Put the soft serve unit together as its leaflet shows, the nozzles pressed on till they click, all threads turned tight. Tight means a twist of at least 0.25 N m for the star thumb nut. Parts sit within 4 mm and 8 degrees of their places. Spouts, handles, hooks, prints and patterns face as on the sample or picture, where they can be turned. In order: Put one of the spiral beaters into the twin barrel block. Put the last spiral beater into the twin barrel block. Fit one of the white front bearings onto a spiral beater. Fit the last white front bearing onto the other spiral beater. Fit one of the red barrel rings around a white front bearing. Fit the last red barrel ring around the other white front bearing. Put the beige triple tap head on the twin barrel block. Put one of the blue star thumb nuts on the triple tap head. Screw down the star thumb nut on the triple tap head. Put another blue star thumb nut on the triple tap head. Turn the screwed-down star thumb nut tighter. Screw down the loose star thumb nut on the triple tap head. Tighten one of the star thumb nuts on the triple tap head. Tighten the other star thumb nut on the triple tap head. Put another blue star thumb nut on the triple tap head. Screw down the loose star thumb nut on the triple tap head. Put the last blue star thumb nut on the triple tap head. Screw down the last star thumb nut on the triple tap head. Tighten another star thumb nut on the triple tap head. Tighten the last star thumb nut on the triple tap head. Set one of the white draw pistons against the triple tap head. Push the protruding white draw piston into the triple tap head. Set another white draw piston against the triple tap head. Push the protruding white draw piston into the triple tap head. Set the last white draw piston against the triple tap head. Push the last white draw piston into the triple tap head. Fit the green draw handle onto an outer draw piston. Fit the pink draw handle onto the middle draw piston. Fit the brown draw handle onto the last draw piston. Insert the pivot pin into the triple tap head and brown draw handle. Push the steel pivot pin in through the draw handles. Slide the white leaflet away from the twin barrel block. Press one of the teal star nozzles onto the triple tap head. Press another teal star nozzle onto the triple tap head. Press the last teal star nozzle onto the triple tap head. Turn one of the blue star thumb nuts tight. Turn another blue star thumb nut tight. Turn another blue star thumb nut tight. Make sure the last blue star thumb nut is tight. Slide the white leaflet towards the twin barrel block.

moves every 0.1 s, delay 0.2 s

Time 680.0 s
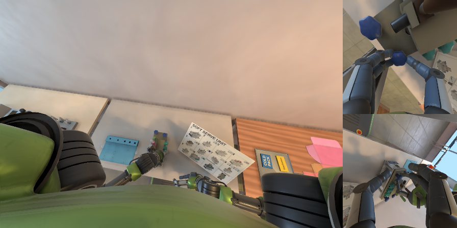C559 R511694253427567508436435458037t500472646i512526647m488526646e621627219 L480710282500600499570501571023t500520643i512479646m488481645e399634221

hold
hold
L499500501500500500500
hold
hold
